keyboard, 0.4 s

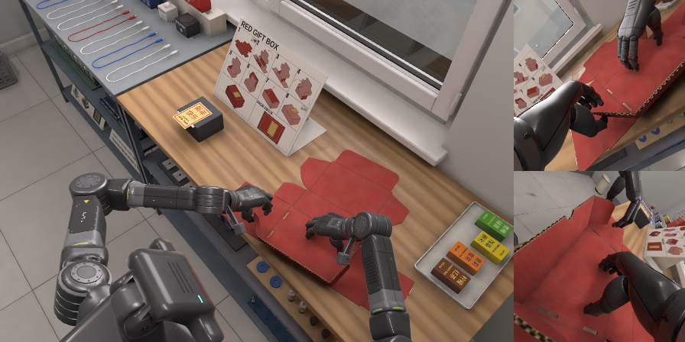R 185 1099 612, 3 100 6, -80 -1 60, 84, tips 15 -3 124, 21 96 125, 4 96 125, -13 96 122, -28 96 107. L -2 1066 689, 15 98 10, -81 18 -56, 26, tips 16 -32 122, 21 -70 124, 4 -75 124, -12 -76 121, -27 -78 109. Base. Camera 1115, -1 78 63, 100 1 0

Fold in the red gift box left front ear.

R> x15 thumb 1 1 0 L> d45 s11 k5 e12 j10 z12 thumb -1 17 4 index 0 -3 1 middle 0 3 1 ring 0 3 0 little 0 3 0
